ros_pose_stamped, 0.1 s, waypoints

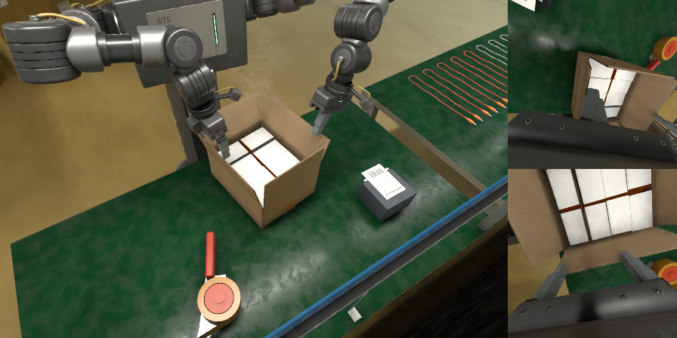R 438 -31 246, -2 11 -99, 96 28 1, 100. L 497 249 243, 10 -33 -94, 27 -90 34, 0. Base. Camera 1019 -124 875, -57 20 -79, 35 94 -2
right_pose: {position: {x: 0.4382, y: -0.0308, z: 0.2457}, orientation: {x: -0.597, y: -0.800, z: -0.036, w: 0.041}}
right_gripper: {position: 0.0998}
left_pose: {position: {x: 0.4967, y: 0.2493, z: 0.2429}, orientation: {x: 0.974, y: 0.142, z: 0.024, w: 0.172}}
left_gripper: {position: 0.0000}
base: {forward: 0.0000, left: 0.0000, turn_left: 0.000}

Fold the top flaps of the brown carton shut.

right_pose: {position: {x: 0.3911, y: 0.0047, z: 0.2707}, orientation: {x: -0.590, y: -0.806, z: -0.030, w: 0.041}}
left_pose: {position: {x: 0.5319, y: 0.2109, z: 0.2713}, orientation: {x: 0.974, y: 0.145, z: 0.026, w: 0.171}}
left_gripper: {position: 0.0001}
base: {forward: -0.0001, left: 0.0000, turn_left: -0.001}
